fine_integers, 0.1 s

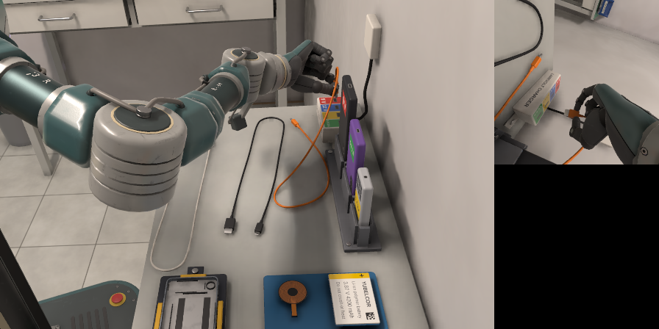R 660 -154 104, 87 -32 -37, 34 94 0, 4, tips 16 33 107, 21 59 109, 6 45 63, -10 43 56, -22 42 51. Base. Camera 253 -896 597, 22 75 -63, 94 -33 -6
65962,-15384,10443,3424,19265,-2254,360,1566,3333,10658,2127,5868,10932,644,4518,6256,-999,4287,5587,-2183,4219,5066,0,0,0

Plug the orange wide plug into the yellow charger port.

66014,-15373,10145,3440,19332,-2146,0,1724,4794,9867,2088,4322,9915,646,4448,6230,-1025,4293,5571,-2145,4218,5057,-17,-8,1
